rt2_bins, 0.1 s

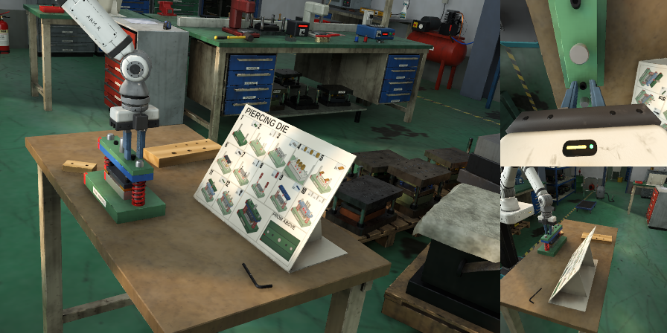R 595 -205 154, 0 -1 -100, 99 12 0, 22. Base. Camera 224 -1428 652, 47 80 -37, 88 -46 11

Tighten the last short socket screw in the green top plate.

0 128 128 128 128 128 174 205 128 128 128
